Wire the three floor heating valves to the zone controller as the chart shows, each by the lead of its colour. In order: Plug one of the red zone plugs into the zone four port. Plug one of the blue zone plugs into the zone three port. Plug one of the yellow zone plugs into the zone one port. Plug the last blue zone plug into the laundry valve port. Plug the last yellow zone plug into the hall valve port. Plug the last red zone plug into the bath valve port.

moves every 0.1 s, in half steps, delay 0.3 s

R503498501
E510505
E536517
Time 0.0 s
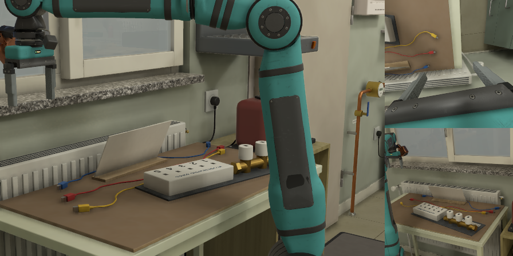C512 R408557597500600500449500414110

E570534
E601548
E616556
E610553
E583540
hold
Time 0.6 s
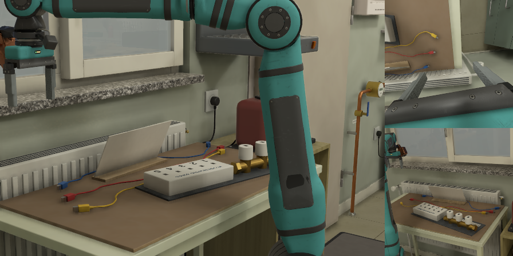C512 R408557597500600500449500414110

hold
hold
hold
hold
hold
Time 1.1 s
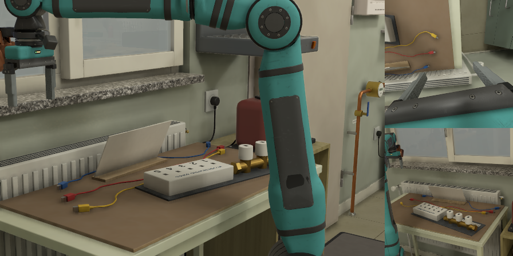C512 R408557597500600500449500414110

hold
B498497500
B490488500
B480475499
B470464499
B465457499
B463455499
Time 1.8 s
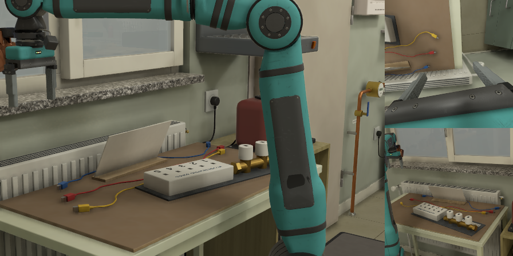C512 R411557598501600500449500414110

B465457499
B472466499
B482478500
hold
hold
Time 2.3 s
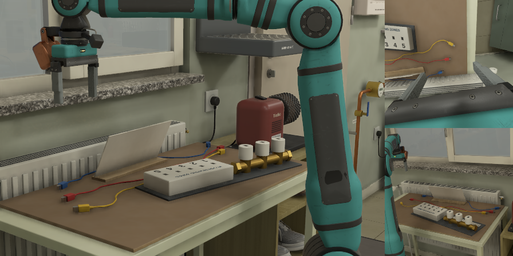C512 R437557608500600500449500414110

hold
hold
hold
hold
hold
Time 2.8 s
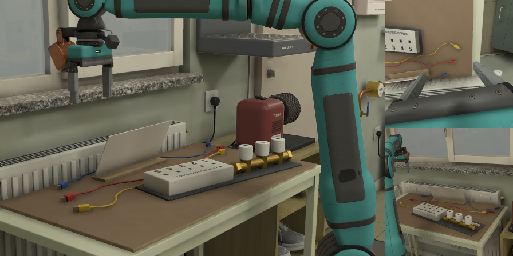C512 R440557610500600500449500414110

R499506503500500500460
R494520506501498502460
R487546513504486507460
R478570518506474515460
R474582519511456528465
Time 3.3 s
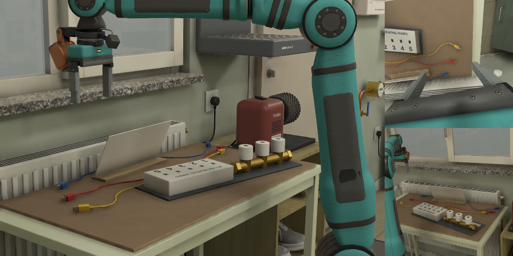C512 R440558610500600500449500414085

R474584520513444538500
R476578520511434543500
R477574519507428544500
R476572519503424543500
R477572518501422542500
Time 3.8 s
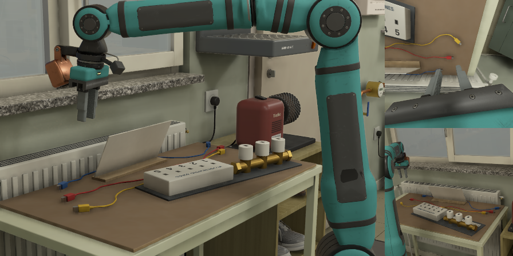C512 R435573613483598504474499403034

R477570517496424544500
R479568517492426546500
R479568517486432546500
R477570515482436545500
R477576515477442545500
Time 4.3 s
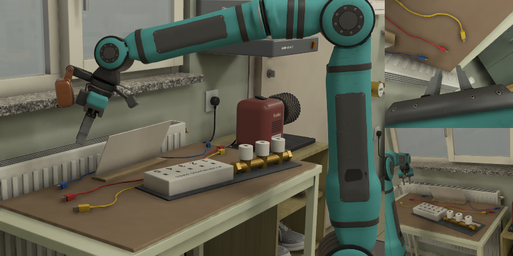C512 R431587616457590488526499403034

R475580515475450543500
R478580515476462537500
R482574512483478529500
R488558509488488519500
R495538503
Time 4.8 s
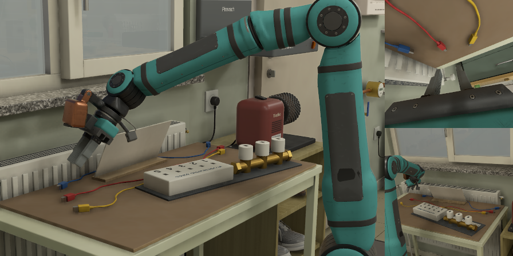C512 R426603619444571457560499420034

R499522502
hold
hold
hold
hold
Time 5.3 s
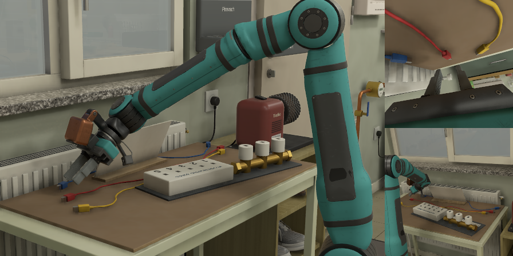C512 R424611620441564451564500423034

hold
R503496500
R504494498
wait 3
R498506499500502500500
R497516497500504500500
R494530495500506500500
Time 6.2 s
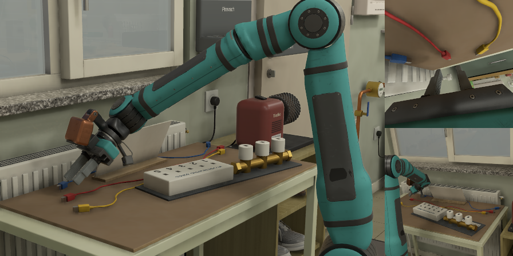C512 R424611620441564451564500423034

R492538494500506500500
R495538493500506500500
R495534496
R500526497
R501516498
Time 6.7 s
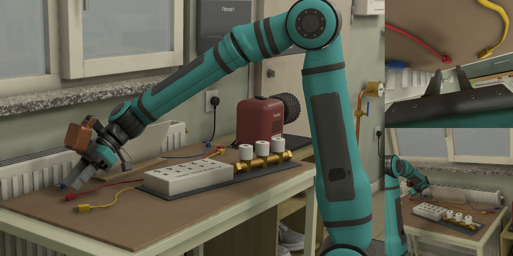C512 R423616619440564453562500421034

hold
hold
hold
R502498501500500500466
hold
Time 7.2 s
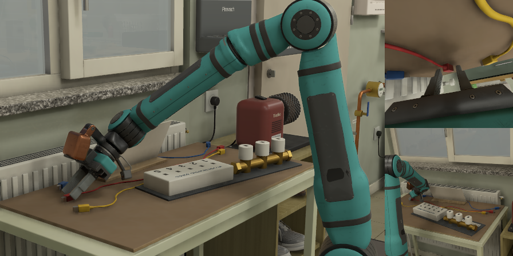C512 R423620619439564453561500421034

hold
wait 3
R504488501
R512476504501498498500
R536454513508492493500
R561438519515484484500
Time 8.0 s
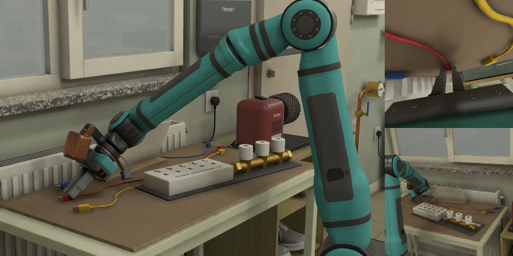C512 R423620619439564453561500421014

R579434526528472471500
R587438530539462459500
R585450530548452455500
R584456532555446456500
R580460530556440461500
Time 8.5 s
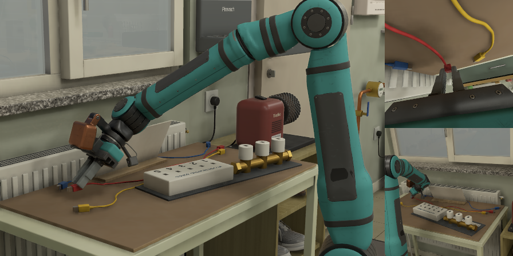C512 R431611621450573454568501427014

R579462531557436466500
R578464528555432474500
R578466529554428478500
R581466527553426487500
R582466527551424491500
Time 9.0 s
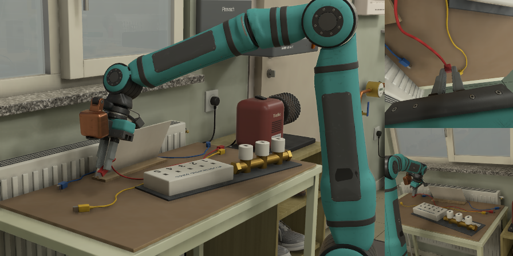C512 R447604627486595473590501457014

R581468529551424498500
R581470529552424501500
R582476529554428509500
R585482528557430515500
R587488532559436521500
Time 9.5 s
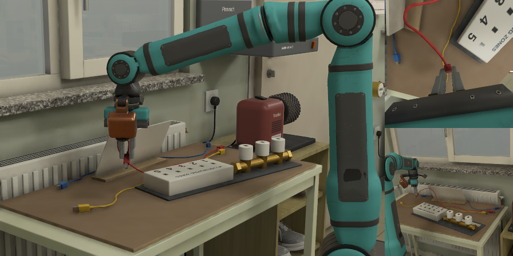C512 R462598633499600505600501506014

R591492531559440527500
R593500533555446530500
R593506533548454530500
R584520529535466524500
R570532523523478516500
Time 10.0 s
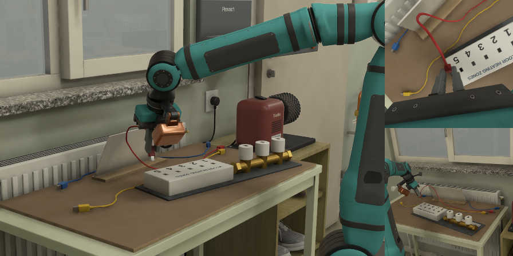C512 R478595639478590537587501549014

R546532513513490510500
R525526508
hold
R504506501
hold
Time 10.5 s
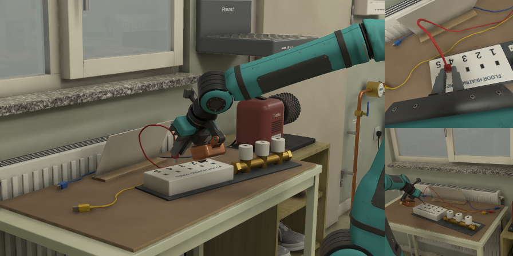C512 R492600644458577548575500566014

hold
hold
R501504498
R503510500500498500500
R503516500
R503518500
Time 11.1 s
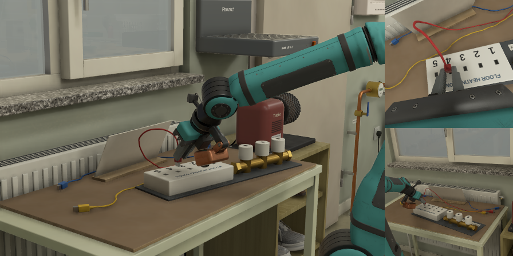C512 R493601644458577549576500565014

R501516499
R501514499
R501514499
R501514499
R501514499
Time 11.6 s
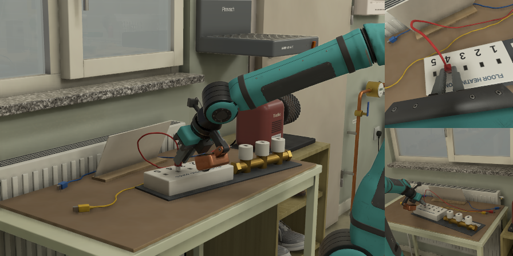C512 R493605644458577548575500566014

R501514499
hold
hold
R500508500
hold
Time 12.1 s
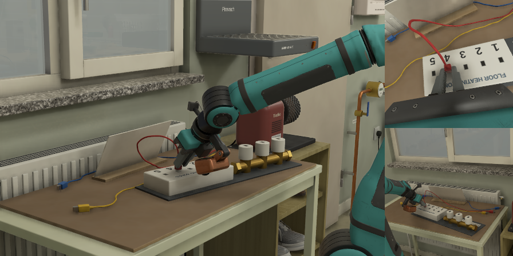C512 R493606644457576549575500566014

hold
R500514500
R499518501
R499522501
R497524503
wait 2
R499508501497500497500
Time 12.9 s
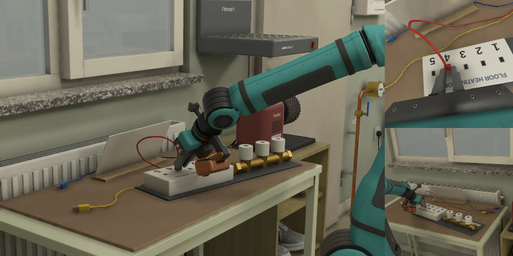C512 R493607644456575549575500566014

R500502500
R501498499
R501496499
hold
hold
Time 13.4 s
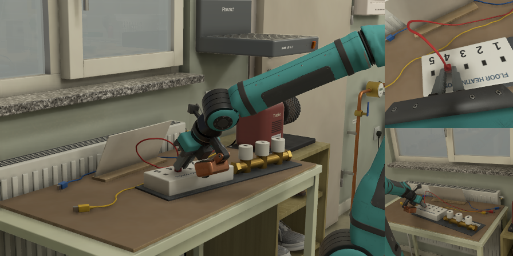C512 R493608644457576549575500566014

hold
R503496500500500500513
hold
hold
hold
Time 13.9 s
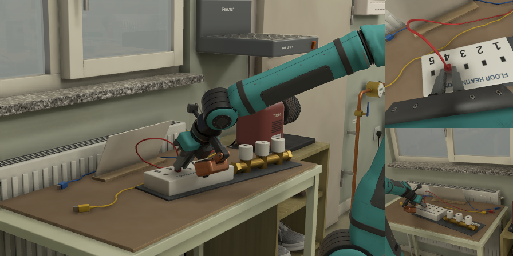C512 R493608644458577548575500566014

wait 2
R507488493
R512476484497500500500
R521444465494500498500
R517418448490504494500
R474414445484512485500
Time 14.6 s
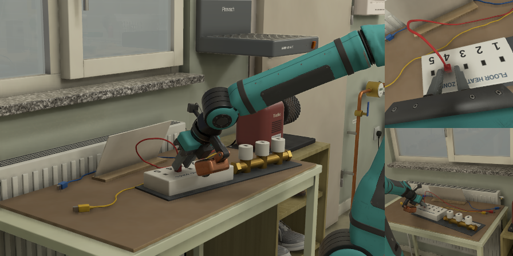C512 R494607643458577548575500566027

R419430453476524482500
R373462470473538479500
R350488485469550481500
R351508501469558485500
R359520511468562492500
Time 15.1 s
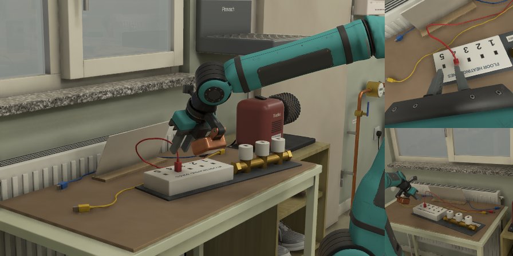C512 R487593635469585543581501558027

R367526519467566499500
R370526522467566506500
R371528523467566511500
R370528524467564514500
R370532526466558518500
